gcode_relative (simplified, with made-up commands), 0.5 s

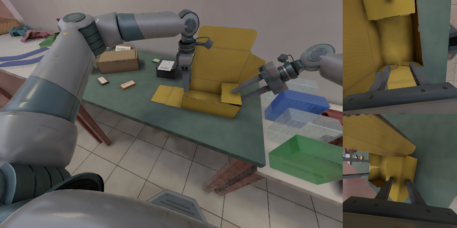R 647 -151 84, -1 64 -77, 0 -77 -64, 49. L 642 95 94, 1 -10 -99, -100 -2 -1, 67. Base. Head 17 49. Camera 127 21 464, 62 19 -76, 30 -96 0

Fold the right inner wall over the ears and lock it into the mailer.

T1 G91 G1 X0.2 Y-8.3 Z-3.9 A-13.9 B-0.2 C0.1 S19.1
T2 G91 G1 X0.0 Y0.0 Z0.0 A0.0 B0.0 C0.0 S67.6
